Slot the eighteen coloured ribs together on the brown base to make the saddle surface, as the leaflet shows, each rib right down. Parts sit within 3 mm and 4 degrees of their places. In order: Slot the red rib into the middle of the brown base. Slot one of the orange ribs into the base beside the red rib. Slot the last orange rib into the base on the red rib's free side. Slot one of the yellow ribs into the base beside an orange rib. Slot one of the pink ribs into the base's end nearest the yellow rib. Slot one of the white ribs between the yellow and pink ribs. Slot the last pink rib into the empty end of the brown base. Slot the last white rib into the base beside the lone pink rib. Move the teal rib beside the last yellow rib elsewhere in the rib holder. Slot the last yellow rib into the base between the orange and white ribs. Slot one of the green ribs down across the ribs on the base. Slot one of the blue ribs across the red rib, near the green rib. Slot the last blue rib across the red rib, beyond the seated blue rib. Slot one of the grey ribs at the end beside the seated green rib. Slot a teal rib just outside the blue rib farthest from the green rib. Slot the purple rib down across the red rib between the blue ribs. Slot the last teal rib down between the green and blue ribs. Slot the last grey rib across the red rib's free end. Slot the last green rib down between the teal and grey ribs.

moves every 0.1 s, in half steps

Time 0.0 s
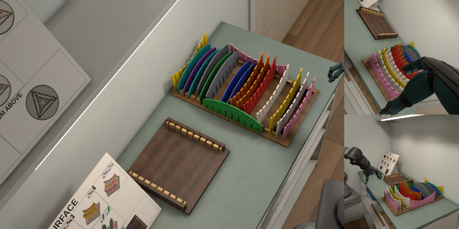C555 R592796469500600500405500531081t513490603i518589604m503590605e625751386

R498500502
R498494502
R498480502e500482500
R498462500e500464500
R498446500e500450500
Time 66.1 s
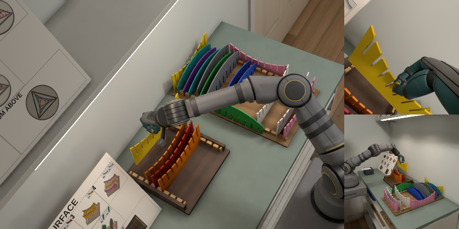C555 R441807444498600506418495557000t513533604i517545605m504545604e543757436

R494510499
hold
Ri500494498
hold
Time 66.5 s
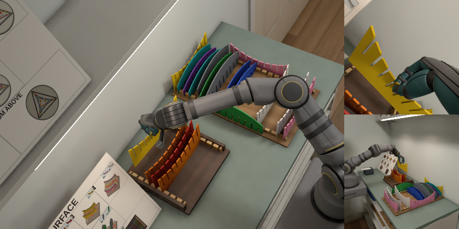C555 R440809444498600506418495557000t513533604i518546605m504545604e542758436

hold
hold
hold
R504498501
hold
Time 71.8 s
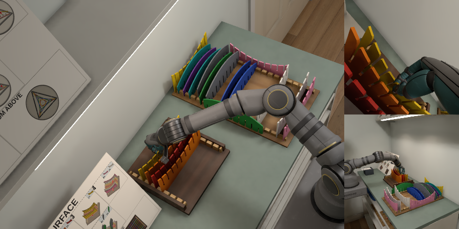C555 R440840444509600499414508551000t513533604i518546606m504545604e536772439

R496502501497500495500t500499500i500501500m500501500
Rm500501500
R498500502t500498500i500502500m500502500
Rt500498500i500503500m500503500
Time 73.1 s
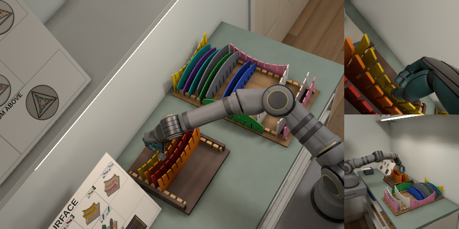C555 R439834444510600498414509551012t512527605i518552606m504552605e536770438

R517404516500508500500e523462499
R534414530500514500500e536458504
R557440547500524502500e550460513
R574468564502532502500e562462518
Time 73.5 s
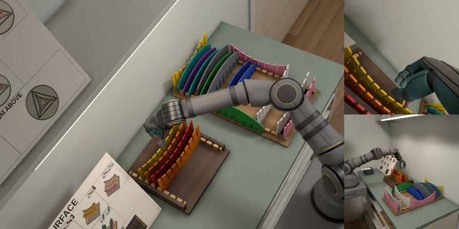C555 R444819448509600498419509557013t512527605i518552606m504552605e541763439

R586488574502538502500e567466519
R593496580502542502500e568468515
R594498582502544502500e567472511
R596500585502544502500e564474506
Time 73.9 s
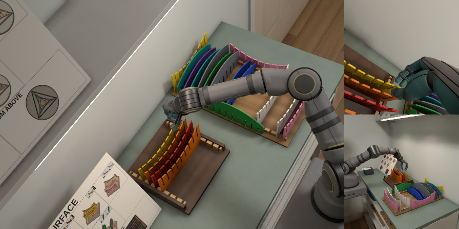C555 R460818462506600497435506575013t512527605i518552606m504552605e554758442

R594500584502542502500e561476503
R594500584503542503500e555478502
R594500582504544501500e551482499
R596500583504544501500e548486498
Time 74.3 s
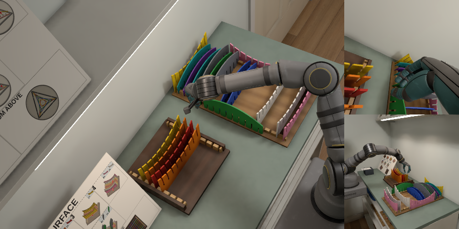C555 R476818477503600497456504590013t512527605i518552606m504552605e564754442

R594500582502544500500e544488497
R594500582504542501500e540490497
R594500582504542501500e535492498
R594500582504544501500e531496499
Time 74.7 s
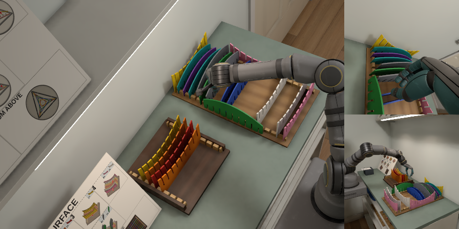C555 R493818491502600498481502598013t512527605i518552606m504552605e571752442

R594498582504544501500e527500500
R594500582504544501500e522504503
R594500582504542499500e520506504
R594500582504542499500e515510507
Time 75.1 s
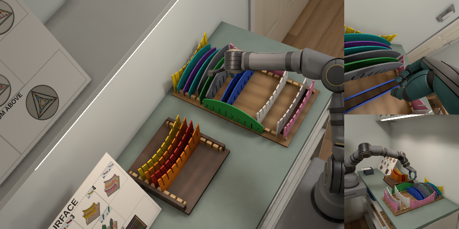C555 R509818506501600500508500600013t512527605i518552606m504552605e576752442

R592500582504542499500e510514508
R592500582504544499500e506520511
R592500582504544499500e501524515
R591502580504542499500e498530518
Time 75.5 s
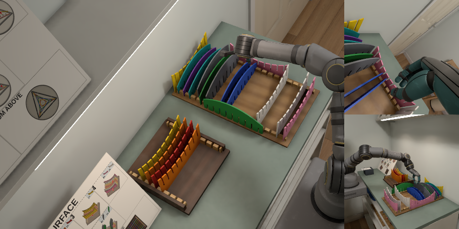C555 R526818521501600502533498594013t512527605i518552606m504552605e577755444

R586516574504540499500
R574536565504534499500
R553564547504524499500
R531586527502514498500
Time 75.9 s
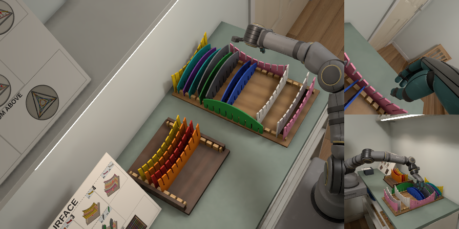C555 R539824533502600503553496585013t512527605i518552606m504552605e576762448

R514584511
R503568503e499534514
R500540500
hold
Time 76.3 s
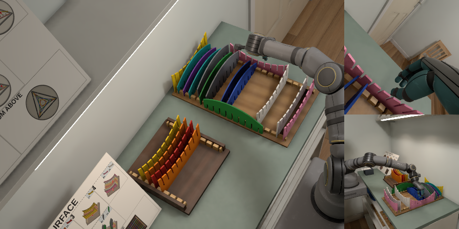C555 R541836534503600504555495583013t512527605i518552606m504552605e575768451

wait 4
R498498500
hold
hold
R501512496
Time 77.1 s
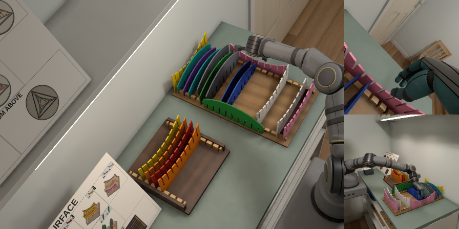C555 R541837534503600504555495583013t512527605i518552606m504552605e575769451

R503528495
R503542495
R503546497
R500540498
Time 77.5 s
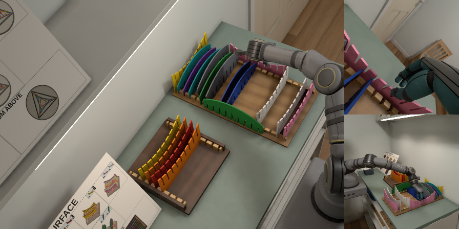C555 R541843533503600504555495583013t512527605i518552606m504552605e575771451

R498530500
hold
hold
hold
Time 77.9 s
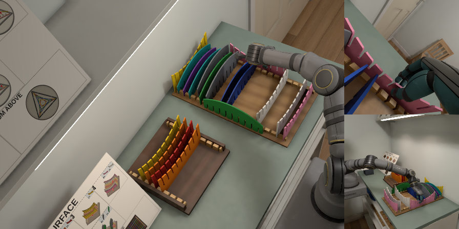C555 R541847533503600504555495583013t512527605i518552606m504552605e574772452

R500500500t500504500i500496500m500497500
Rt500507500i500494500m500495500
Ri500494500m500495500
Rt500507500i500494500m500495500
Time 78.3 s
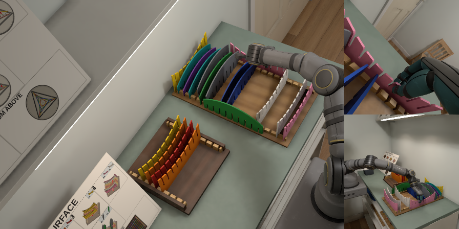C555 R541847533503600504555495583002t512532605i518547606m504547605e574772452

Rt500504500i500494500m500495500
Rt500504499i500497499m500499500
Rt501509496i499494497m500499498
Rt502515494i499493497m500498498
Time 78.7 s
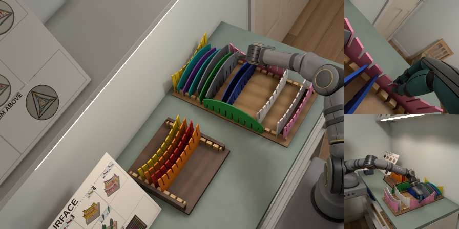C555 R541847533503600504555495583000t512532605i518544606m504546605e574772452

Rt502517493i499493496m500497498
hold
R500498500502500500500t502515495i499492496
R500488498503500505500i499491496
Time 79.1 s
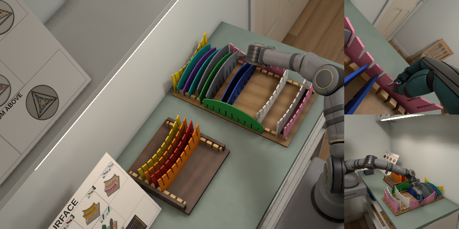C555 R541847533503600504555495583000t512534605i518546606m503546605e574772452

R500474498505500507500
R500456498506500510500
R500438498507500508500e523466487
R502412498e520460484
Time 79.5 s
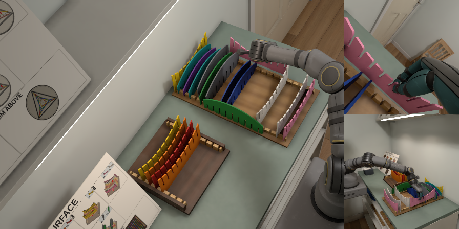C555 R541839533497600508555495583000t512534605i518546606m503547605e578768450

R500390498501500504500e517454479
R500376500e510450475
R495376497502498502500e505452477
R478388487502492502500e503456476
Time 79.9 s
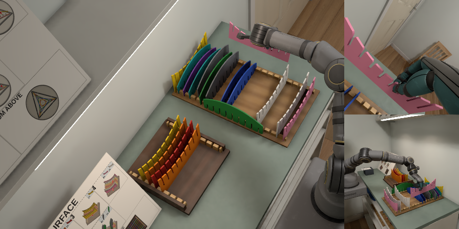C555 R541818533496600509555495584000t512534605i518546606m503547605e580759447

R461406473502484502500
R438438458500474500500
R422468446500466500500
R407490438500460500500
